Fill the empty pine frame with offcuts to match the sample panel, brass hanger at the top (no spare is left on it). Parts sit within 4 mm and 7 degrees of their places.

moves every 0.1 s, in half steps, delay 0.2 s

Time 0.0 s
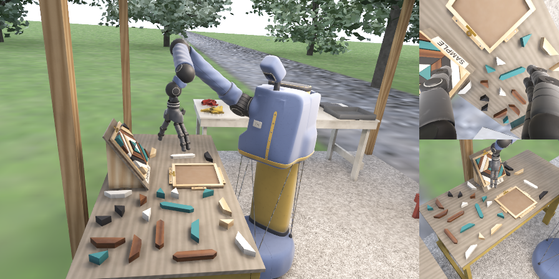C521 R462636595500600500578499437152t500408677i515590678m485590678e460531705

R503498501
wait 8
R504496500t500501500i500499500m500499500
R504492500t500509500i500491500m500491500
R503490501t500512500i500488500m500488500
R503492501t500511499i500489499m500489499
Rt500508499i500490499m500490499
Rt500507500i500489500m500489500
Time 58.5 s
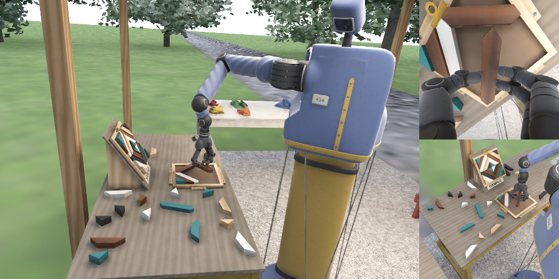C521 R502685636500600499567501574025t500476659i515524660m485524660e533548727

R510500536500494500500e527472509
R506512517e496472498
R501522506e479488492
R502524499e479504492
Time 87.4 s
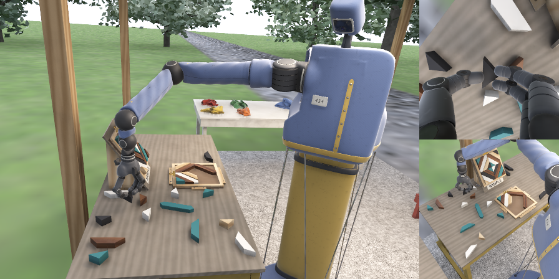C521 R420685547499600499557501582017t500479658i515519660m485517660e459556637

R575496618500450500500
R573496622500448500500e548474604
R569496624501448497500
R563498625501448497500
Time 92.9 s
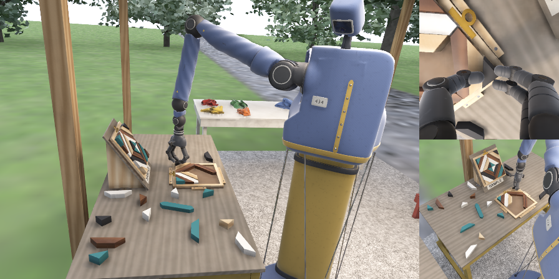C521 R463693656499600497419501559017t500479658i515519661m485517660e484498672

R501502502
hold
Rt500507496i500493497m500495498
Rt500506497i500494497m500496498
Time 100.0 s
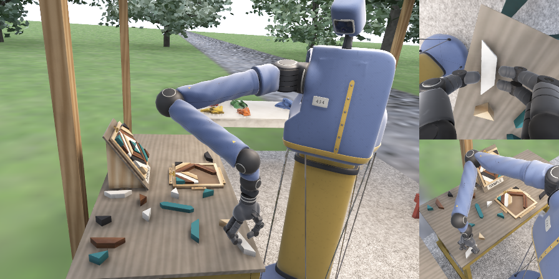C521 R546694489501600500409500458032t500472658i515527660m485526660e466574551

R504518502e500494496
R502512503e500498500
R501506502t500505500i500496500m500496500e499504506
R503504501t500506500i500495500m500495500e497504507
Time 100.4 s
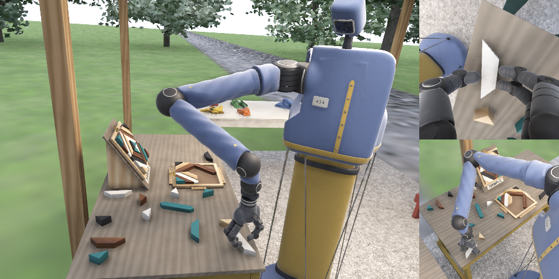C521 R546697489500600500410500457032t500472658i515527660m485526660e466573548

Rm500495500
Rt500499500i500501500m500499500
Rt500502499i500498499m500498499
R503494501t500502498
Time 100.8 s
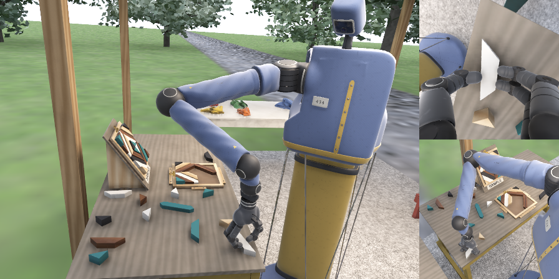C521 R546699490500600500410500457026t500475659i515524660m485524661e467573548

R502484503t500503499i500497499m500497499
R500466507500504500500
R497450514500512500500t500503499m500497499e487454513
R490444530500524500500t500504498i500497499m500496498e484436519
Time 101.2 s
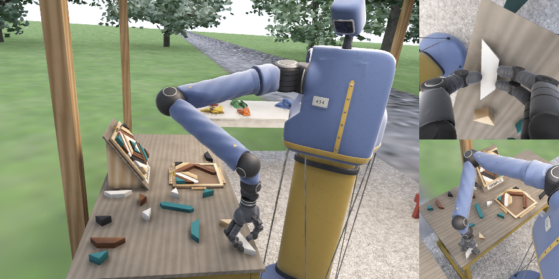C521 R546697490500600501410500457026t500475658i515523660m485523660e466572548

R484452547500536500500t500505498e478450544
R475470567500552500500i500496499m500495498
R465486585500566500500t500506497e470508608
R459494601501580502500i500495499m500494498e468518630
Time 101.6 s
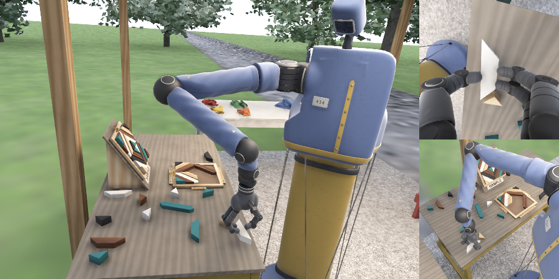C521 R543687497500600500403500478026t500475659i515523660m485523660e463562553

R456498612503588501500t500507497i500495498e472510642
R455498617502594499500e479498656
R455498617500594500500t500508496i500494497m500493497e488490663
R455496614501590502500e495486663
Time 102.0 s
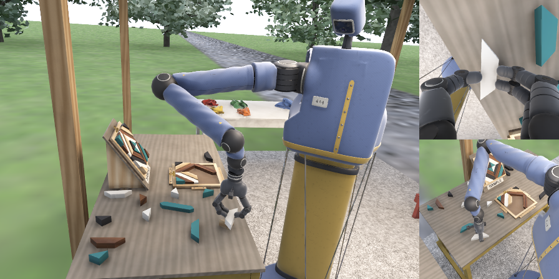C521 R535686517500600500405500530025t500475659i515523660m485523660e456563579

R458496611503588501500t500509495i500493497m500492496e504484662
R460498607500586500500e516480664
R459498605501584502500
R459498605501582502500
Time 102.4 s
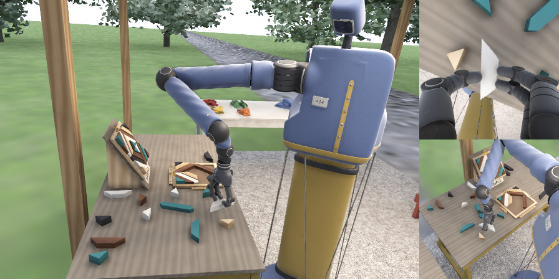C521 R524686541501600500445500584025t500475659i515523660m485523660e455561613

R459498605502582499500
R459496605500584500500
R458496603501582502500
R458498603501582502500
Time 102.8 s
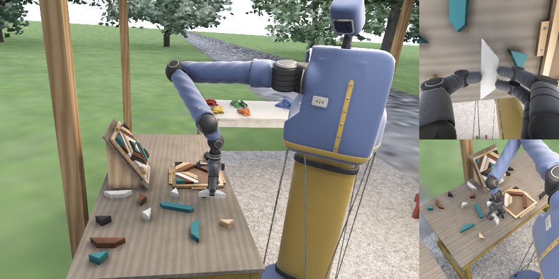C521 R514686567501600500513500599025t500475659i515523660m485523660e462556647

R459498605500584500500e584462643
R458496608500586500500e594464637
R456496612500590500500e598464628
R453498618501592502500e604466619
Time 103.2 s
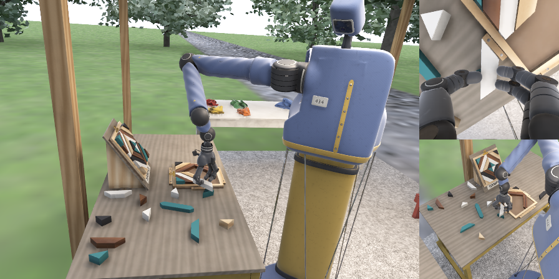C521 R504686590501600499569500572025t500475659i515523660m485523660e477548678

R452498617499594503500e607466608
R453498618501594502500e603470594
R456496612500588500500e594478576
R459496601501582502500e584480563
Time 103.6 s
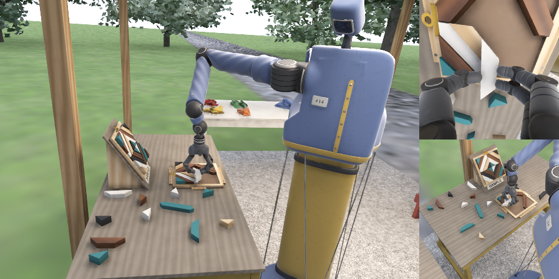C521 R495687612500600499598500519025t500475659i515523660m485523660e499541703

R465498585501568502500e566488546
R471496567501556502500e552496534
R480498548501540502500
R488498531501526502500
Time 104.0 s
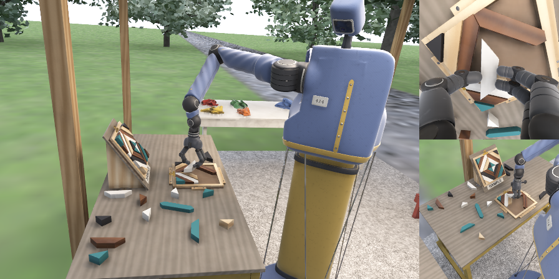C521 R485686636499600499589500455025t500475659i515523660m485523660e517536717

R493502516500514500500
R499506506
R500508500
R501506497503500501500
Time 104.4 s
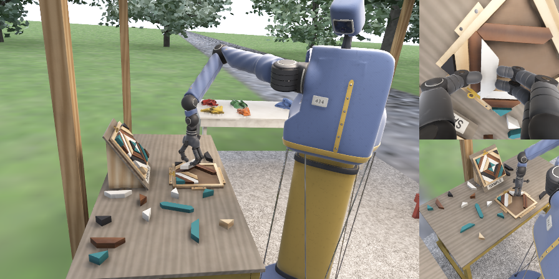C521 R482687642499600499580500440025t500475659i515523660m485523660e523536721

R501504497
R502500499500500500500
hold
hold
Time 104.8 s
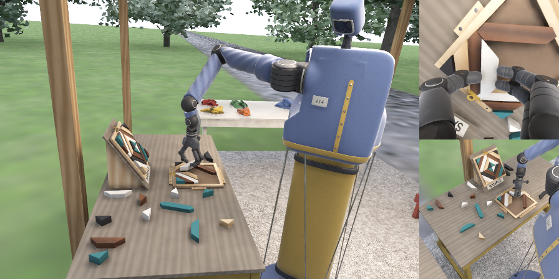C521 R482689642499600500580501440025t500475659i515523660m485523660e521536720

hold
hold
R501498497
R500498496
hold
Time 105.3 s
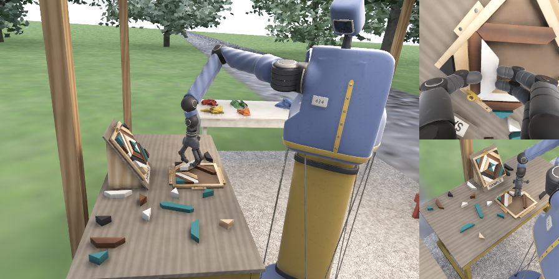C521 R482689642499600499580500440025t500475659i515523660m485523660e522536720

hold
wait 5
R501502497499502498500
R501504494
R501506494501502497500
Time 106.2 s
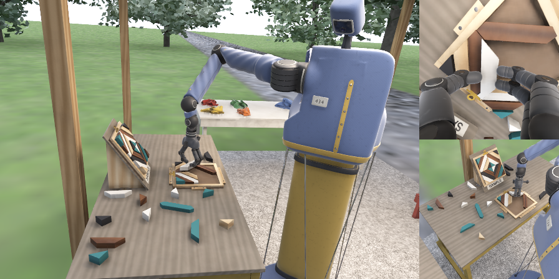C521 R482689642499600499580500440025t500475659i515523660m485523660e521536720

R501506497
R501504494500498500500
R503502493
R502504496
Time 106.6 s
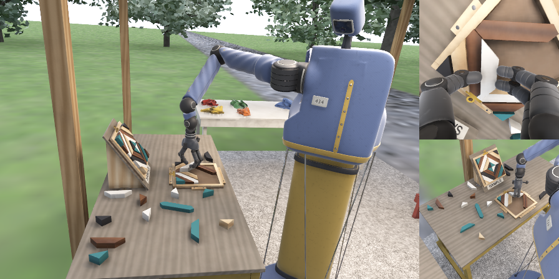C521 R482691642501600499579499439025t500475659i515523660m485523660e520537719

R502506499e497512499
R502510499
R502514499
R500514500
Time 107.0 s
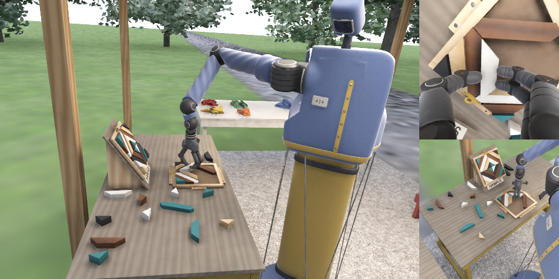C521 R482692641501600499580499440025t500475659i515523660m485523660e519538719

R501514502
R503508501
R502502499
R501500497
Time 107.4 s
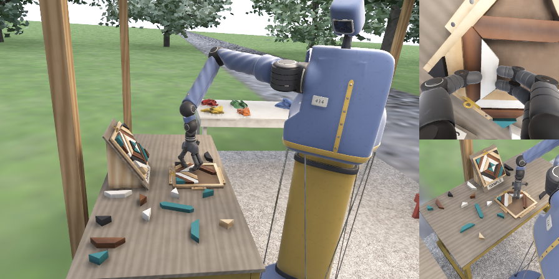C521 R482696641501600499580499440025t500475659i515523660m485523660e517539718

hold
hold
R502496499t500508496i500495498m500494498
R502494499t500503499i500498500m500498500
R502490499t500499500i500501500m500501500
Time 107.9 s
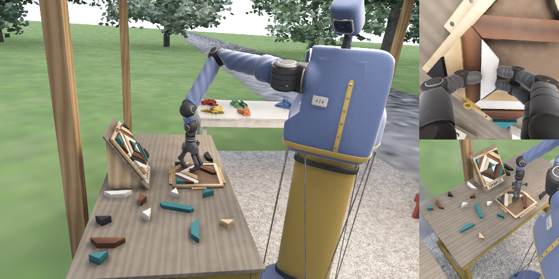C521 R482696641501600499580499440025t500475659i515523660m485523660e517540717

R502484496t500497500i500502500m500502500
R504474491t500496500i500504500m500504500
R505466481500498500500i500503500m500503500e504500502
R505472462500496500500
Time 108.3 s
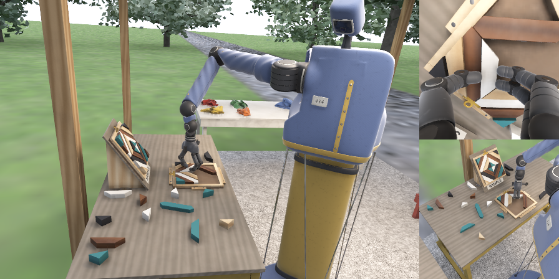C521 R482695641501600499580499440027t500474659i515524660m485524661e518539718

R508484444500492500500
R508494418500488500500e439518458
R511498397502484499500e418526440
R515498376502482499500e402532422
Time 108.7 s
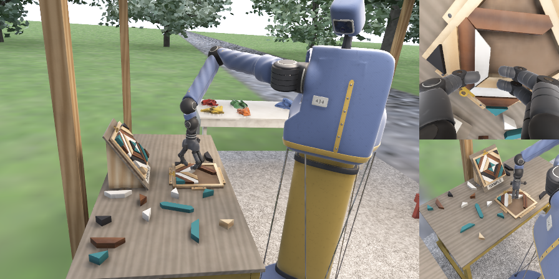C521 R483690636500600499581499442032t500471659i515526660m485526661e515539716

R516498363500480500500e391528403
R516498358500480500500e392530390
R519498359500478500500
R518496362500480500500
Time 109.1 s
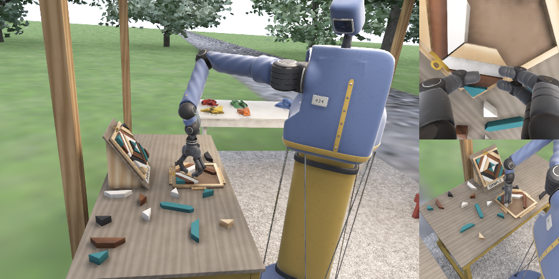C521 R485689613501600499587499451033t500471659i515527660m485526661e495544700

R519498366500480500500
R519498366500480500500
R519496364500480500500
R518496362498480501500
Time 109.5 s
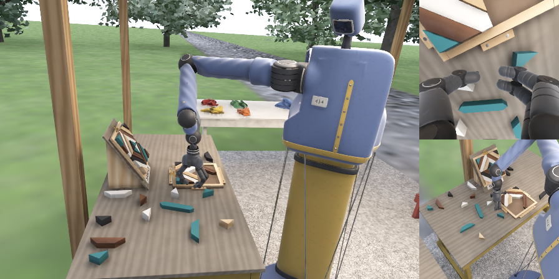C521 R489690579501600500594499467033t500471659i515527660m485526661e474550672

R518496365498478501500e451512352
R518496362500478500500
R517496360498480501500
R519498371498482501500
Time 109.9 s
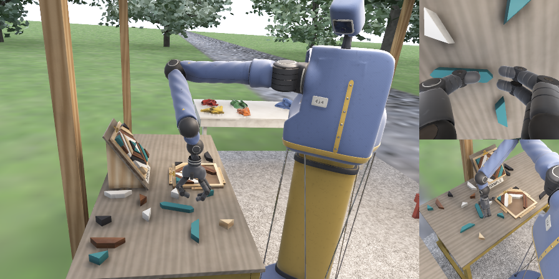C521 R492690549501600500598499482033t500471659i515527660m485526661e460555640

R516496382499482503500
R516498403500484500500
R512498424498488501500e499504423
R508504448498492501500e501504448
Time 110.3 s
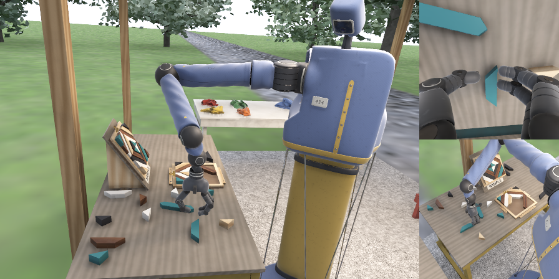C521 R495690521500600500600500497033t500471659i515527660m485526661e454557609

R506516468e501506467
R505520485
R501514494
R502508499498498501500
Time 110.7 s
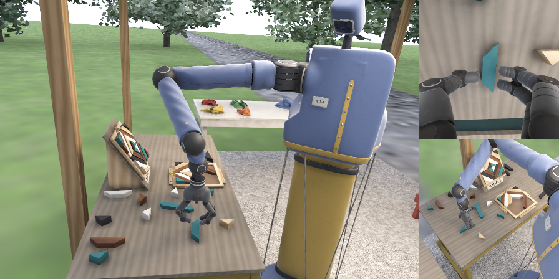C521 R497691508500600500600500503033t500471659i515527660m485526661e454558595

hold
R504498500500500500500
hold
R503496501
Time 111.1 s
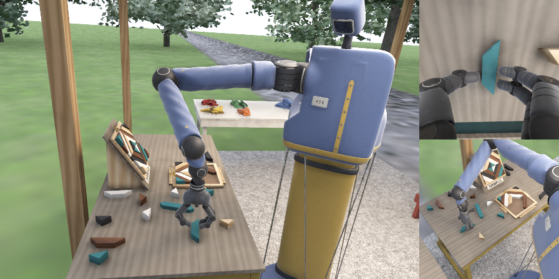C521 R497694507500600499600500504033t500471659i515527660m485526661e455559593

hold
hold
hold
hold
hold
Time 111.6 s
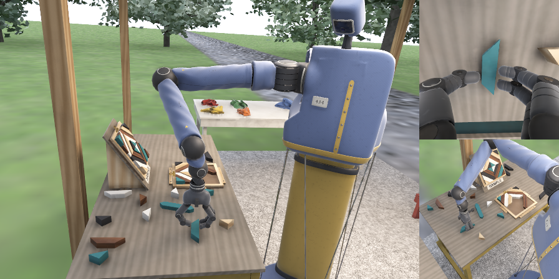C521 R497694507500600500600500504033t500471659i515527660m485526661e455559593

R504496502
R505496504
hold
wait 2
R503512501
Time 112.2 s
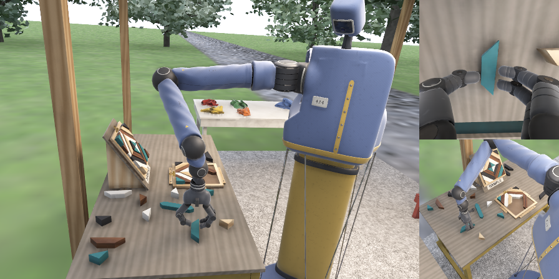C521 R497694507500600500600500504033t500471659i515527660m485526661e455559594

R503524501
R503522501
R501512502t500506500i500495500m500495500
R501504502t500507500m500494500
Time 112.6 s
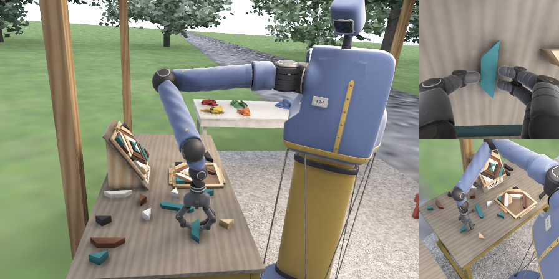C521 R497697507500600500600500504033t500471659i515527660m485526661e455560593

R503500501i500495500
Rt500501499i500499499m500498499
Rt500502498i500497498m500497498
R503494501i500498498
R502484503t500504498i500497499
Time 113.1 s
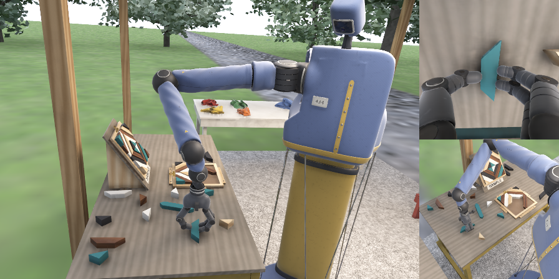C521 R497699507500600500600500504026t500475660i515524661m485524661e455561593

R504464510498502501500
R504448518498508501500
R506444536500516500500
R509454556502524499500t500505498i500497499m500496499
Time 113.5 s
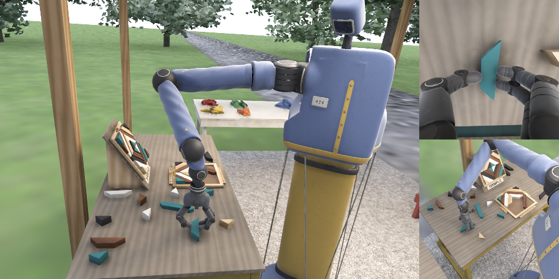C521 R497697508500600499600500504026t500475659i515523660m485523660e455560595

R509472579502532499500e501486582
R512486599500542500500t500506497i500496498m500495498e508492596
R512494619500550500500e514494618
R514498633502556499500t500507497i500494498m500494498e520494636
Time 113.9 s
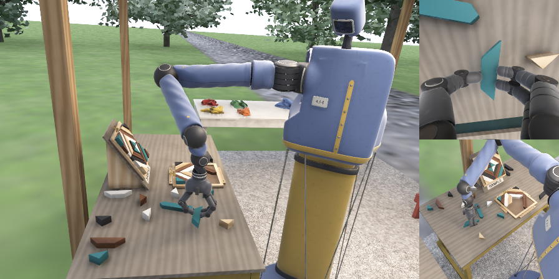C521 R498687520500600499599500486026t500475659i515523660m485523660e454556608

R516498640502560499500
R518498644500562500500t500508496m500493497
R517496638500558500500t500509495i500493497
R516496636502558499500
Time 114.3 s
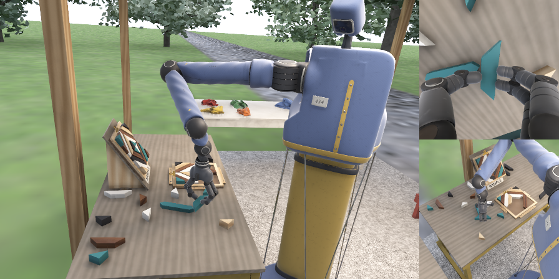C521 R500687543500600499588500453025t500475659i515523660m485523661e459555636

R515498632502556499500
R513498628502554499500t500510495i500492497m500492496e580476645
R513496624502552499500
R514496618500550500500
